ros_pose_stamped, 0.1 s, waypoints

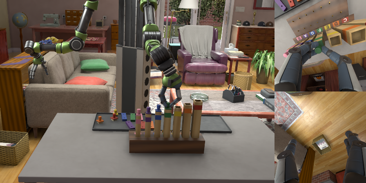R 274 -600 114, 0 0 -100, 100 0 0, 126, tips 0 -75 146, 12 74 147, -12 74 147. L 578 641 240, -2 -7 -100, -13 99 -6, 6, tips 0 10 143, 12 -12 146, -12 -12 145. Base. Camera 1790 1198 722, -81 -49 -31, -53 85 3
right_pose: {position: {x: 0.2739, y: -0.5995, z: 0.1141}, orientation: {x: -0.707, y: -0.707, z: 0.000, w: 0.001}}
right_gripper: {position: 0.1261}
right_thumb: {thumb_x: 0.0000, thumb_y: -0.0748, thumb_z: 0.1456}
right_index: {index_x: 0.0115, index_y: 0.0736, index_z: 0.1467}
right_middle: {middle_x: -0.0115, middle_y: 0.0736, middle_z: 0.1467}
left_pose: {position: {x: 0.5781, y: 0.6407, z: 0.2398}, orientation: {x: 0.066, y: -0.997, z: 0.033, w: 0.012}}
left_gripper: {position: 0.0056}
left_thumb: {thumb_x: 0.0000, thumb_y: 0.0104, thumb_z: 0.1435}
left_index: {index_x: 0.0115, index_y: -0.0124, index_z: 0.1458}
left_middle: {middle_x: -0.0115, middle_y: -0.0123, middle_z: 0.1454}
base: {forward: 0.0000, left: 0.0000, turn_left: 0.000}

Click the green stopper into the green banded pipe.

right_pose: {position: {x: 0.2745, y: -0.5990, z: 0.1143}, orientation: {x: -0.707, y: -0.707, z: 0.000, w: 0.001}}
left_pose: {position: {x: 0.5768, y: 0.6399, z: 0.2424}, orientation: {x: 0.066, y: -0.997, z: 0.034, w: 0.014}}
left_gripper: {position: 0.0140}
left_thumb: {thumb_x: 0.0000, thumb_y: 0.0153, thumb_z: 0.1436}
left_index: {index_x: 0.0115, index_y: -0.0171, index_z: 0.1460}
left_middle: {middle_x: -0.0115, middle_y: -0.0169, middle_z: 0.1455}
base: {forward: 0.0001, left: -0.0005, turn_left: 0.000}
